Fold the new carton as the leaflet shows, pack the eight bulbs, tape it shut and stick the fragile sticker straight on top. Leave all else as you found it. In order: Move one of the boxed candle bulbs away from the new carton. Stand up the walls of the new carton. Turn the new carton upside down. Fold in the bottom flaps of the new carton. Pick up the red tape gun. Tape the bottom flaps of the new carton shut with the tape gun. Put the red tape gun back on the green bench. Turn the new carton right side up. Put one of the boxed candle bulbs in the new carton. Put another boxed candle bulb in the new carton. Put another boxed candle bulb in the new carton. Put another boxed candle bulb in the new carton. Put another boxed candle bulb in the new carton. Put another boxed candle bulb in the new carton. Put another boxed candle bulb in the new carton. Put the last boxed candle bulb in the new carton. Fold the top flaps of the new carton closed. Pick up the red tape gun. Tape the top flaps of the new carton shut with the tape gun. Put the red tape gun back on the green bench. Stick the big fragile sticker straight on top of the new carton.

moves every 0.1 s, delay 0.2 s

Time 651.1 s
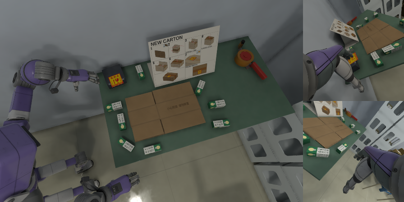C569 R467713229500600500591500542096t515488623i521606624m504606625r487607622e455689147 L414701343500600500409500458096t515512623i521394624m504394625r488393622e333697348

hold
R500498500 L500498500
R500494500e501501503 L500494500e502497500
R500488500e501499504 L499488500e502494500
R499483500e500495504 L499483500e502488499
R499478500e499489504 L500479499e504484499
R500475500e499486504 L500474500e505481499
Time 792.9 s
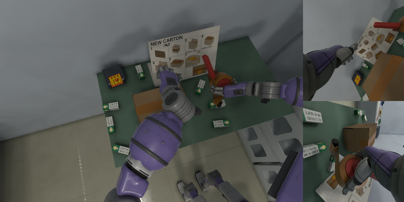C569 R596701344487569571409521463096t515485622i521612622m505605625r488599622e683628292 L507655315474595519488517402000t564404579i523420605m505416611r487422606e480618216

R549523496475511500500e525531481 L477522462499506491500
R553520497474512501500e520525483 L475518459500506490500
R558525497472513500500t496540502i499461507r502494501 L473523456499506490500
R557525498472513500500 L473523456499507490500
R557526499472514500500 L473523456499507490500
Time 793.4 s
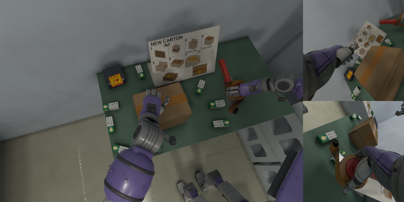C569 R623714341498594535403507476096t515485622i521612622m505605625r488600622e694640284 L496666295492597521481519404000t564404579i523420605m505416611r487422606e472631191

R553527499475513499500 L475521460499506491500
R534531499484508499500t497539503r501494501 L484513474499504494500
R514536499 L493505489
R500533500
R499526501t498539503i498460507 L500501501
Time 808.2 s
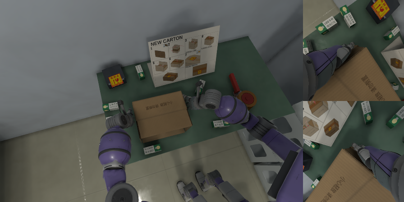C569 R530714319410544494537581545030t556604574i527644597m504653601r482645598e629697284 L489714308581544540554418481030t556397574i526356597m505347603r482355598e475645214

R503510489527500507500t499500500 L503511488528500507500
R503511490525500507500t501500500 L502511489525500506500
R503509491523500507500t499500500 L502509491523499506500
R502508493519501506500 L502508492519499505500
R502507494516501504500 L501507494517500504500
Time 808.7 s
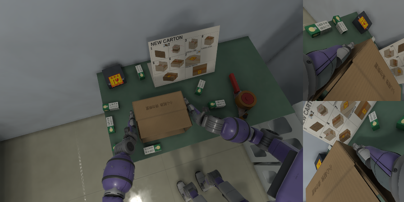C569 R532719314405530511527556578030t556604574i527644597m504653601r482645598e641708272 L491719303576530558563443447030t556397574i526356597m505347602r482355598e473657195

R501507494515500504500e504512474 L501507494516500503500
R501507494516500505500e502515467 L502508494516500503500
R502507495516501505500e499516460 L502507494516500504500
R503508494517501505500e496516456 L502509493517499504500
R502507494518501505500e494513458 L501507493518499504500
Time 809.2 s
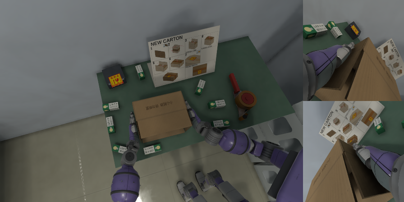C569 R532722311403518518523534591029t555604574i527644597m504653601r482645598e643715257 L492722300574519565566466434030t556397574i526356597m505347602r482355598e481680183

R500508494517501505500e489510460 L503508494518500504500
R498508494517501505500e483508459 L505508496518500504500e549549501
R494507494514500503500e478505462 L508508498514499503500e544539505
R491505494508500502500e476503471 L510506500508499502500e530524505
R492495498502501500500e484500483 L508494502502500500500t502500500e507505500
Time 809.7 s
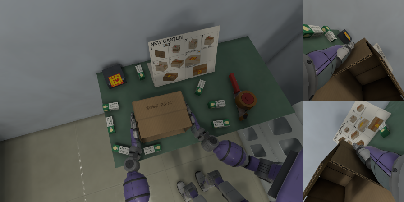C569 R532725308402504522522507597029t555604574i527644597m504653601r482645598e637720237 L494725297572505569569491428030t556397574i526356597m505347602r482355598e503704181

R496485499497500499500t501500500r500501499 L505486502497501498500e487490493
R497476501490500498500 L504478503490501497500t501500501r500500499
R497478501484500496500t499500501r500501499e515495542 L504478504484501496500t499500501
R496482500482499494500t500500501m501499502e510493541 L503480504482501496500t500501501i501500500r501500500
R496487500483498494500i500499501 L503486503483501496500t498500501r500500501
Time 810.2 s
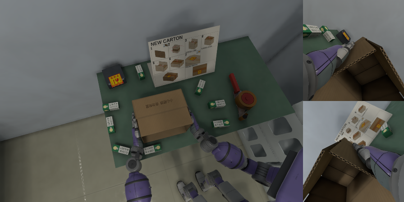C569 R530718309403508523524518595030t556604574i527644596m504654601r482647596e637719241 L495718298573509568569482429029t556396574i526356596m505346602r482355597e493695178

R496488500484498495500t500499501i500499502 L503488502484501496500t501501501i501501501e463441513
R496488500486498495500t501499502 L502489502485501497500t501501502m499501501e471445517
R495490500488498495500i500498502m500498502 L502491503486501497500
R495492501488497495500i499497503 L501493502487501497500r500502502
R495491501487497496500t502498502e490492521 L501492503487501497500
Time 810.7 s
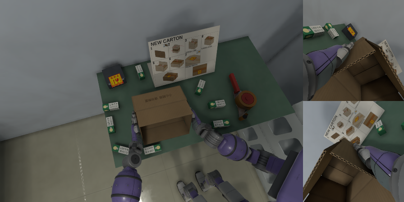C569 R530713310404521519526541587030t555605574i527644596m505654601r482647595e636717253 L495713300574521564566459437029t555395574i527356596m504346601r482354597e476667184

R494491502484498495500i499498502m500498502e490487531 L500492505483501496500r501502501e493466519
R494491504480498494500i500498502e488483537 L500492507480501495500r501500500
R494493506478497493500e485481537 L500493509478500495500t501502502r501501500
R494494507478497493500m500498503e483481532 L500495511477501495500t501502502i500501502
R494497508478497494500e485478532 L500498511477501495500m500501502r500501501
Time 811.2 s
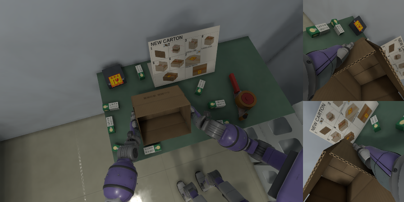C569 R529710312406533510530563571030t555604575i527644596m505654601r482647595e630711267 L494710302576533556562437454029t555396574i527356596m504346601r483355597e472652193

R494499508478497494500e485477530 L500500512477501494500r500502502
R495502509478497494500m500499501e482479524 L500503513477501494500t500501502
R494504509478497494500e480481519 L500505513478501494500i499501501m501503503
R494506509478497494500e483477522 L500507513478501494500i499501500m501504504
R494508510478498494500m500498502e484475522 L500509514478501494500t501501501i499501501m501503503
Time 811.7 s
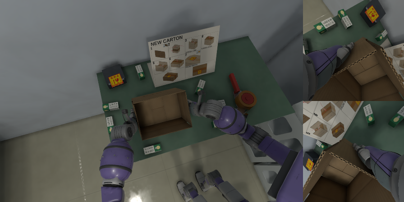C569 R528711318410544495538582542030t556604575i527644596m504654601r482647595e622701279 L492711307580544540554418483030t555396575i527357597m504347603r483356597e474649211

R494510511478498494500e483475519 L501511515478501494500t502501501i500500499m501500499
R494513509479497495500i500498503m500497503e483474518 L500514514479501494500i500500499r499500502
R495515506484497497500t501499501m500496503e487480513 L501516511484500495500i500500498
R497515504490498498500 L502517507490500497500t502501501i500500498r499500501
R503510502i499498502m500496504 L497512501i500500498m499500500
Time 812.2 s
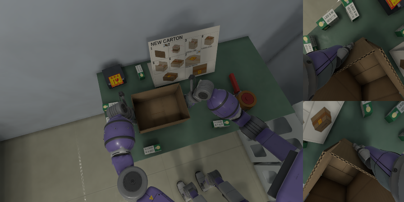C569 R526718323415548478546588512030t556604575i527644596m505654601r482647595e615689288 L490717313585548524545412514029t555396575i526357598m505347602r482355598e488653236

R510501502i499499501m499499502 L489503497499501499500t503502501i500499497r500500499
R516490503 L481488493t503501500i500498495r500498497
R520481505499499500500t499500499m500501500e520493512 L478476488t499499499i501497495r501498497
R522477507t499501499i500501499m500501499e522490514 L479473477i501498497r500498497
R524480508e521492511 L484481465t497498499i500500501
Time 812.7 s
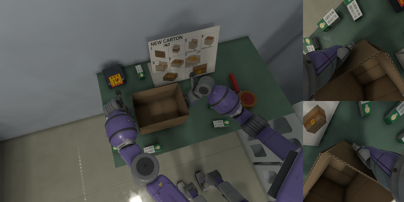C569 R532717325415547475547588508029t556603575i526643598m504652603r482647595e618688290 L485716311586547521544412517031t559398575i526356596m504347602r482357600e491654240

R526482510 L487485456
R532482514 L488485449
R531485513 L490487454t499500500
R520491509 L494492472e489491472
hold
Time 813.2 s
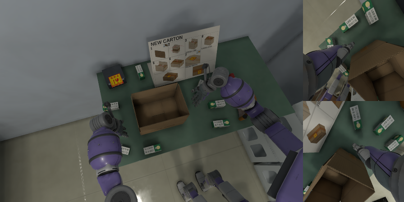C569 R546707331416547475547588508029t556604575i526644597m504653602r482647595e629685295 L478707289585547522544412517029t556396574i527356597m504347602r482358601e475646213

hold
hold
hold
Lr500499499
Lt507505503i500503504m500501502
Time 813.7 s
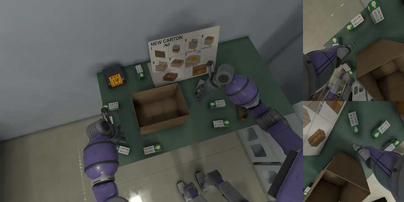C569 R548706332416547474547588508029t556604575i526644597m504653602r482647595e630684295 L477707287586547521544412517029t555396574i527356597m504347602r482358601e475645212

Lt522527517i498513513m500510509r501504503
Lt518557535i496525521m500522517r502512510
Lt489582546i495532522m500537520r504525517
Lt443591533m500534513r504527514
Lt447563516i498515507m500524506r503521508
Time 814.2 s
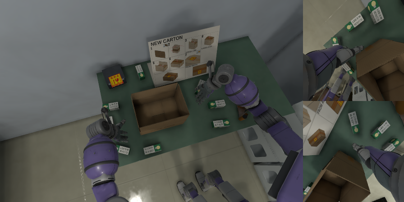C569 R548706332416547474547588508029t556604575i526644597m504653602r482647595e630684295 L477707287586547521544412517058t574447608i523379617m504370619r485371613e475645212

Lt461536500
Lr500504501
Lt493504498
Lr500501500
Rt507495502i500497503m500499501
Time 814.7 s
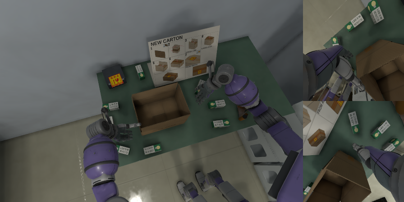C569 R548706332416547474547588508029t556604575i526644597m504653602r482647595e630684295 L477707287586547521544412517096t517512623i521394624m504393625r487393622e475645212

Rt522473516i498487513m500490509r501494506
Rt518443535i496475521m500474518r503484514
Rt489418545i495468522m500468518r504476518
Rt442409534m500469513r504475517
Rt447437516i499486507m500479506r502481510
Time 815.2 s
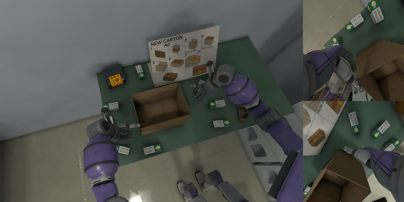C569 R548706332416547474547588508057t574553608i523620617m504629619r485631609e630684295 L477707287586547521544412517096t515512623i521394624m504393625r487393621e475645212

Rt462466501m500487503r501484507
Rt487488497
Rt493495498
Rt496498499
hold
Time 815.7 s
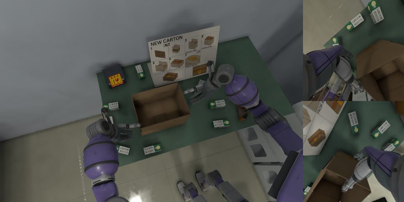C569 R548706332416547474547588508096t517489623i521606624m504607625r487608621e630684295 L477707287586547521544412517096t515512623i521394624m504393625r487393621e475645212

hold
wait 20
R497478496506490504500t500505502i500499501m500499500r500498500 L508479500506510500500t500496501i500503501m500502500r500502500
R495455493511480507500t500510502i500495502m500495500r500495500 L516457500512520500500t500488502i500509501m500506500r500505500
R494443491514476509500t500509501 L520445500516524499500r500505500
R494446490514475508500i500495501m500495500r500495500 L521447500515525499500t500492501i500506500m500506500r500505500
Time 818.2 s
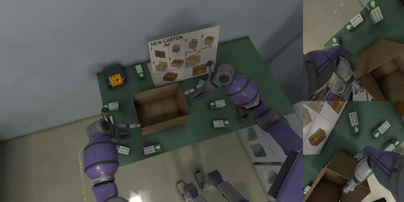C569 R547701331416545469542589517096t515490624i521605624m504606625r487606622e630682297 L480701287587546516545411508096t515510623i521396625m504394625r487394621e474642210

R493448490514475509500t500504500i500496500m500495500r500495500e502471515 L521449501516526499500t500494500i500505500m500506500r500505500e500484498
R493452491514475509500t500505500i500496500m500495500r500495500e503470514 L521453500516525499500t500495500i500506500m500506500r500505500
R495457491514476508500t500505500i500497499m500495500r500495500 L521458499516525499500t500495500i500505500m500506500r500505500
R495461490515476508500t500504500i500496500m500495500r500495500 L521463499516524500500t500495500i500505500m500506500r500505500
R494467490515476508500t500505500i500496500m500495500r500495500 L520469499517524500500t500495500i500505500m500505500r500506500
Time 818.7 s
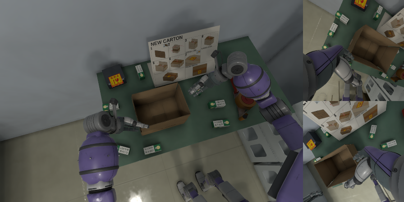C569 R544674325429545445513584552081t515501625i521597626m504598625r487598622e629669303 L491675286589545489538415463076t515497624i521408625m504404625r488403621e474635208

R494470490516476509500t500505500i500495500m500495500r500495500 L520471499518524500500t500496500i500505500m500505500r500505500
R495476490515476509500t500505500m500495500r500495500 L520476499517524499500t500496500i500505500m500505500r500505500
R495479490515477508500t500504500i500496500m500495500r500495500 L521479498517524500500t500496500i500505500m500505500r500505500
R495482490516477508500t500504500i500495500m500495500r500495500 L521483498518524500500t500496500i500505500m500505500r500505500
R495485489517477508500t500504500i500495500m500495500r500495500 L520486497518522500500t500496500i500505500m500505500r500505500e500497501
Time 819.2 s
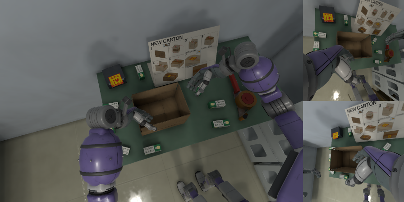C569 R542659319449552432474566570067t515508624i521590625m504590625r487590622e626662305 L501660284578553467515433428061t515490624i521416625m504413625r488411621e474633209

R495490489517477508500t500504500i500495500m500495500r500495500 L519489497518522500500t500496500i500505500m500505500r500505500
R496492489517478508500t500504500i500495500m500495500r500495500 L520491497519522501500i500505500m500505500r500505500
R496495489517478508500t500503500i500495500m500495500r500495500 L520495497519522501500t500497500i500505500m500505500r500505500
R496499489517478508500t500503500i500495500m500495500r500495500 L520499497519522501500t500496500i500505500m500504500r500505500
R495504489517478508500t500503500i500495500m500495500r500495500 L520503496519522501500i500505500m500504500r500505500
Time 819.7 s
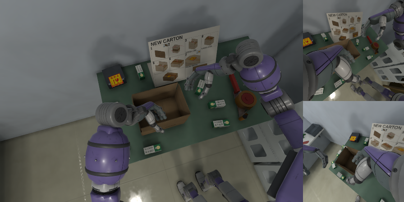C569 R541653313468567433438538568054t515513624i521583625m504582625r487582622e624660305 L511654283561567458481461410048t515485624i521423625m504420625r488419621e474633209

R496507489518479508500t500504500i500495500m499495500r500495500 L519505496519521501500t500496500i500505500m500504500r500505500
R497510489518479509500t500504500i500495500m499495500r500495500 L519509496520521501500t500496500i500505500m500504500r500505500
R497513489519478509500t500504500i500495500m500495500r500495500 L520513496521521501500t500496500i500505500m500504500r500505500
R497518489519478509500t500504500i500495500m500495500r500495500 L520517496521521501500t500496500i500505500m500504500r500505500e499510497
R497522489518479509500t500504500i500495500m500495500r500495500 L519521496520521501500t500496500i500505500m500504500r500505500e499511496
